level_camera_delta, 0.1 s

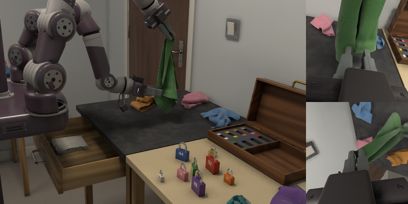R 70 175 1369, 57 76 30, -67 65 -36, 8. L 24 402 1360, 87 27 41, 43 -1 -90, 24. Base. Camera 1363, 1 31 95, 100 -2 0

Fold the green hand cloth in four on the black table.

R500500500500500500497 L500500500500500500500 B500500500
